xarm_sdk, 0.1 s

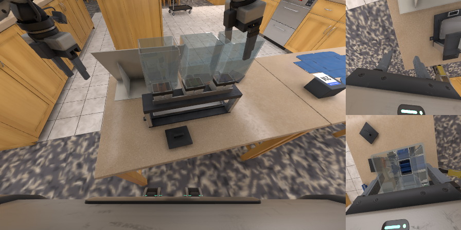R 534 -219 1107, 7 -30 -95, -98 -21 0, 110. L 459 330 1051, 0 0 -100, -22 -98 0, 56. Base. Head 0 54. Camera 113 0 1292, 58 0 -81, 0 -100 0
right.set_servo_cartesian([534.0, -219.2, 1106.9, -179.9, -17.8, -77.7])
right.set_gripper_position(847)
left.set_servo_cartesian([458.5, 330.0, 1051.3, 179.9, -0.2, -12.8])
left.set_gripper_position(436)
base.move(0.0, 0.0, 0.0)
head.move(0.0, 54.4)

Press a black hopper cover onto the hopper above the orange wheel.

right.set_servo_cartesian([533.6, -216.7, 1115.9, -179.9, -17.8, -77.7])
left.set_servo_cartesian([450.0, 320.5, 1051.3, 179.9, -0.2, -14.3])
base.move(-0.1, 0.0, 0.0)
